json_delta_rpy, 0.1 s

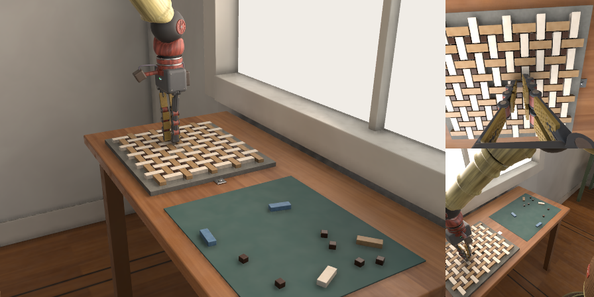R 746 131 46, 0 0 -100, 34 94 0, 12. Camera -22 -734 469, 69 62 -38, 67 -74 0

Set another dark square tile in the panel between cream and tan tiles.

{"arm": {"position": {"x": -0.1, "y": -1.3, "z": -0.2}, "grip": 0.07}}
